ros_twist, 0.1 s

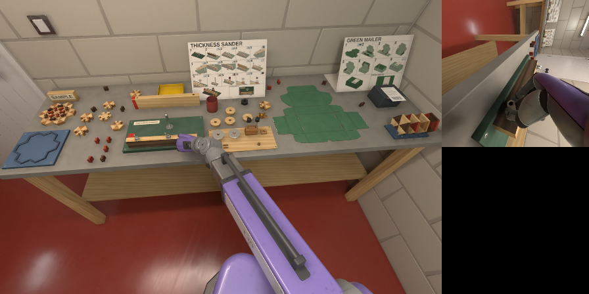R 522 532 47, 71 28 -64, -41 91 -5, 2, tips 18 33 122, 16 63 122, 6 36 87, -8 31 78, -18 32 70. Base. Camera 25 197 781, 57 20 -80, 33 -94 0

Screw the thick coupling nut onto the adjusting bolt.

twist: {linear: {x: 0.001, y: 0.003, z: 0.000}, angular: {x: 0.00, y: 0.00, z: 0.00}}
gripper: {position: 0.000}
thumb: {thumb_x: 0.021, thumb_y: 0.115, thumb_z: -0.079}
index: {index_x: 0.029, index_y: -0.140, index_z: -0.069}
middle: {middle_x: 0.000, middle_y: 0.000, middle_z: 0.000}
ring: {ring_x: 0.000, ring_y: 0.000, ring_z: 0.000}
little: {little_x: -0.001, little_y: -0.010, little_z: -0.012}
cmd_vel: {linear: {x: 0.000, y: 0.000}, angular: {z: 0.00}}
